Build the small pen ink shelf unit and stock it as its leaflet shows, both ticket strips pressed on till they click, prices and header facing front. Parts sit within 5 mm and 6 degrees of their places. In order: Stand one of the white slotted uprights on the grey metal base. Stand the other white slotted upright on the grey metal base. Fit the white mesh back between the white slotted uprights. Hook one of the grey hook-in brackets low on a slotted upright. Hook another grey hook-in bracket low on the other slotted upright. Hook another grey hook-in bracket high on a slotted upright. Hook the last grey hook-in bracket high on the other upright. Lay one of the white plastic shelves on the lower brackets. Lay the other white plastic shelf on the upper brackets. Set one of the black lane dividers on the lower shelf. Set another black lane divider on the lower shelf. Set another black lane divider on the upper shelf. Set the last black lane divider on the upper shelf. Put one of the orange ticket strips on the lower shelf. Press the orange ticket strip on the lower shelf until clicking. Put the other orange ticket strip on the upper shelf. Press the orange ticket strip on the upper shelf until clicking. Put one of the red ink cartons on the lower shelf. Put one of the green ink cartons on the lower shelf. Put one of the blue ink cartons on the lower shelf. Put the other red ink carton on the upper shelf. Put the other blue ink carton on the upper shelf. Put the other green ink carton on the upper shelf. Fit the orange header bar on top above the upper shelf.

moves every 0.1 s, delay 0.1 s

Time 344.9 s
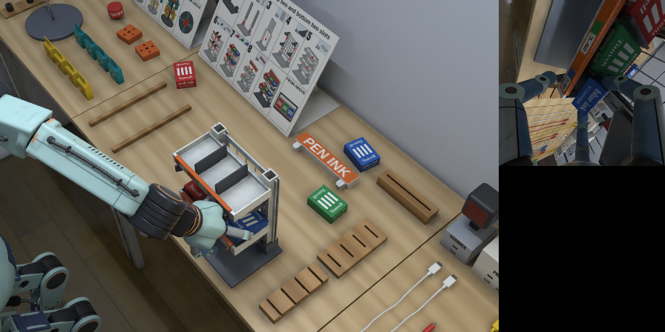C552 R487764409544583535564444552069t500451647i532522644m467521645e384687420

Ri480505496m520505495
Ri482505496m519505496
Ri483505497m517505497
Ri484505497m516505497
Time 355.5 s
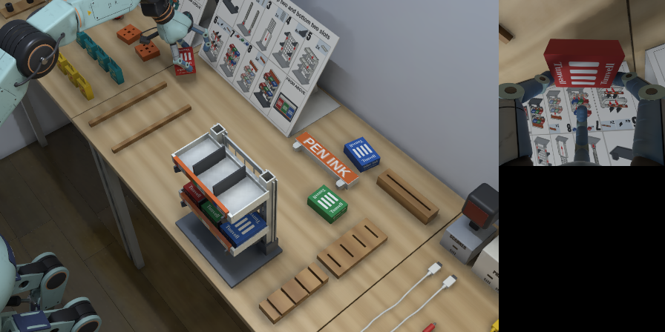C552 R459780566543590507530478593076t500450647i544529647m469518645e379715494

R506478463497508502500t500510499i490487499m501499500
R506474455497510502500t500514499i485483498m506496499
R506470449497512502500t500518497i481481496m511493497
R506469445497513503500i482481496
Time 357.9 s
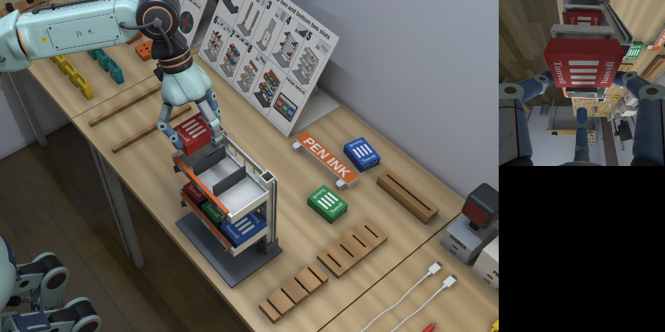C552 R476719437526592471596480521079t500450647i545529647m466520646e376682444

R500502500t500515498i484482497m505497499
Rt500512498i488484498m497501501
R500500500t500510499i491486499m493504502
R500501500t500508499i493489499m492505502
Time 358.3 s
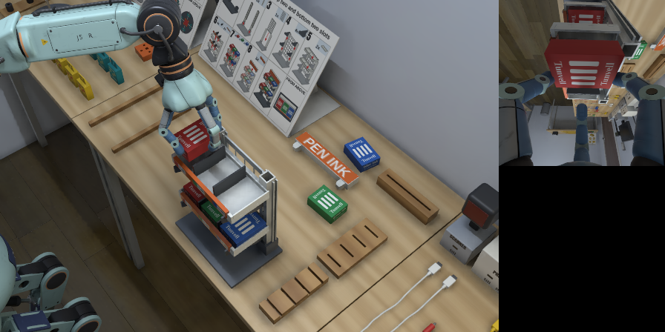C552 R476722435526592470596480521071t500451647i543529647m475514644e376681444

R502505499501501500500t500507499m493504501
R503510499t500507500i494490500m495503501
R503515499500501501500t500509499i492489499m498501500
R502517500t500512499i488485498m504498499
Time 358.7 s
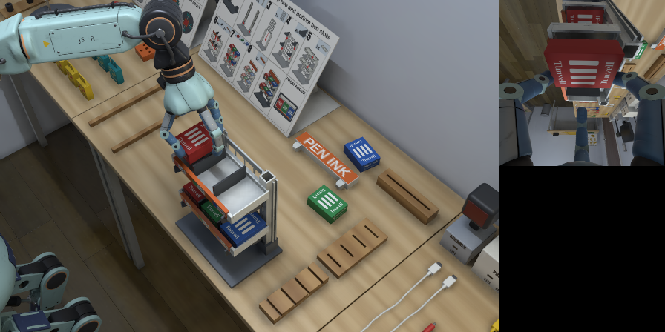C552 R477724435526592470596480520079t500450647i544529647m466520646e376682444

R503515501499500502500t500516498i483482497m510495498
R502511502t500518497i481480496m511493497
R501506501t500517498i483481497m507496499
Rt500514498i487483497m499500500
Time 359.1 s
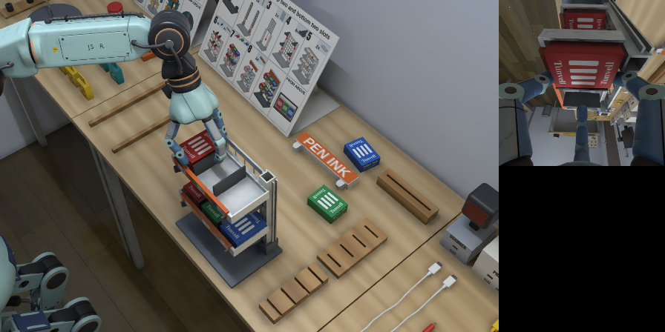C552 R478730435523592469596482519074t500450647i544529647m471517645e378683444

Rt500511499i491485499m494504502
R500500500t500509499i492487499m492505502
Rt500506500i494492500m495503501
Rt500502500i498497500m502499499
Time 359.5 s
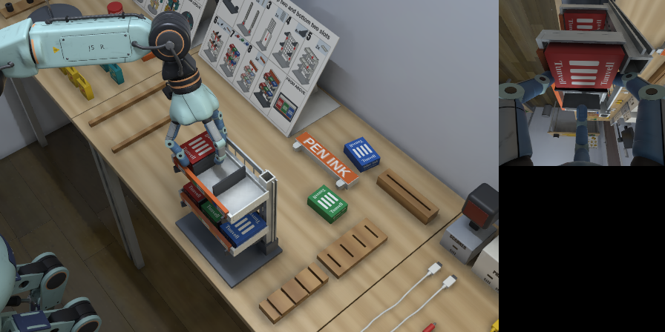C552 R478731435523592469596482519074t500451647i544529647m471517645e378683444

R501499500t500499500i501500500m504497499
R501498499t500497500i502501500m502499499
R501497499t500495500i504502500m498501500
R501497499t500486500i513505500m478513502
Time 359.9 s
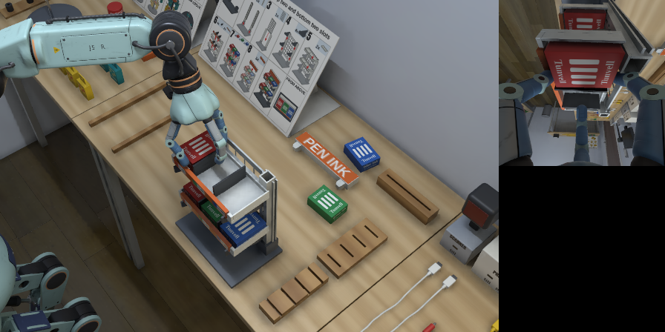C552 R478731435523592469596482519076t500449647i545530647m472516645e378683444

R501498499t500489500i512503500m478513502
Rt500496500i505500500m481511501
R500500500i502498499
Ri502497499
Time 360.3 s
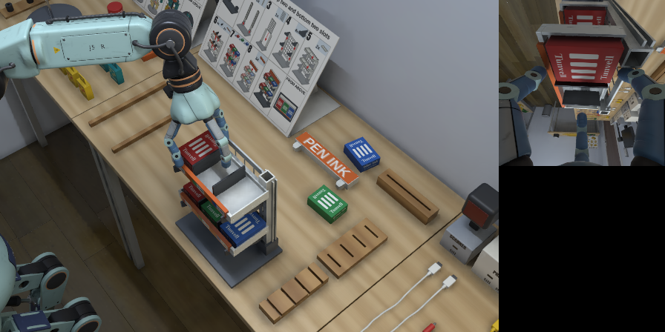C552 R479730434523592469596482519104t500437647i554534647m454527647e379683444

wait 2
Ri503498499
R500499501
R500494501
R500488500i503499500
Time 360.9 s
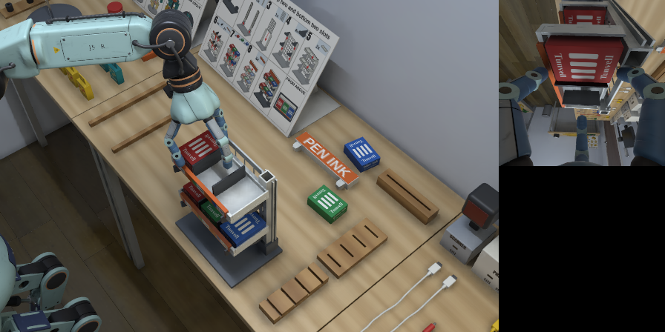C552 R479730434523592469596482519105t500439647i553531646m448530647e379683444

R500483500
R500481500i498500501
R500484500i496500501
R500489500
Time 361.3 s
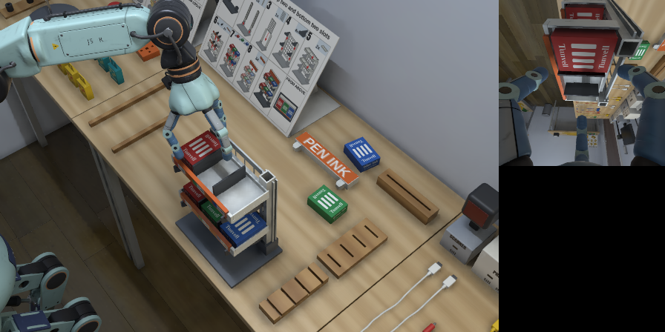C552 R479723435523592469596482520106t500439647i556530646m448530647e380684444

R500495500i498500500
hold
hold
B501499500
B503496500
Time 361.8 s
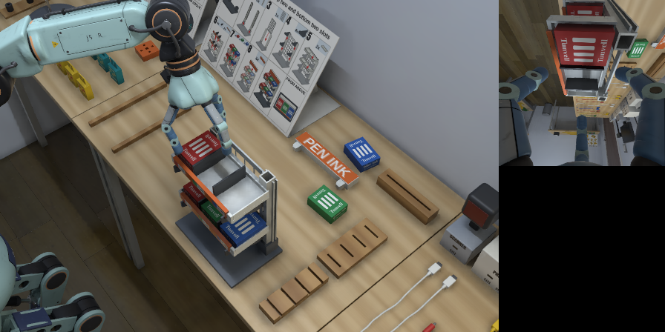C552 R479720435523592469596482519104t500439647i552530647m448530647e381685444

R501500500 B506491500
B510486500
B513481500
B516477500
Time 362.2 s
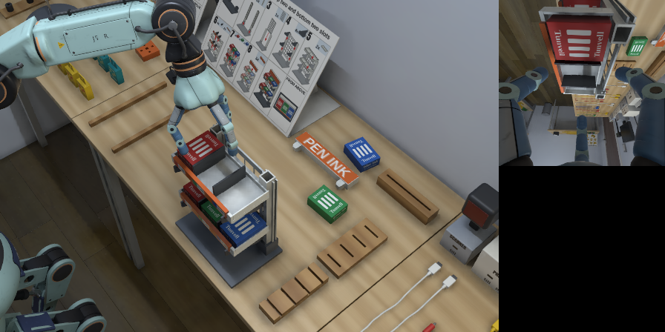C552 R483720434524592469596482519104t500439647i552530647m448530647e385685442

B519474500
B521471500
B523468500
B524466500
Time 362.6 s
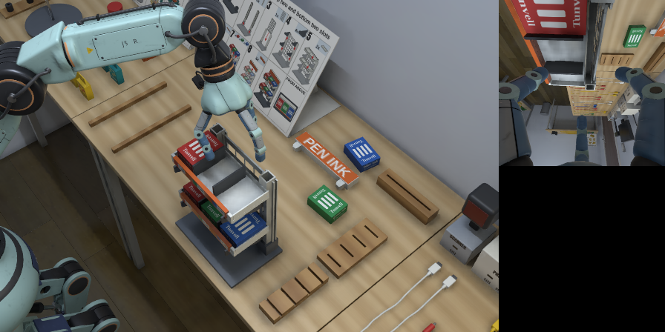C552 R496720430524592469596482520104t500439647i552530647m448530647e399685439

B525465500
B526464500
B526463500
B525464500
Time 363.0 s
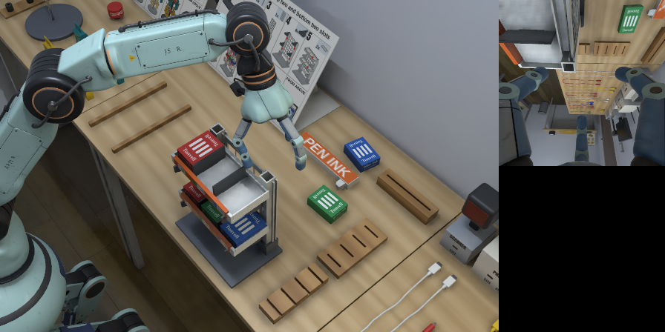C552 R515720425523592469596482519104t500439647i552530647m448530647e417685434

R500500499 B524465500
B523467500
B522470499
B520473499
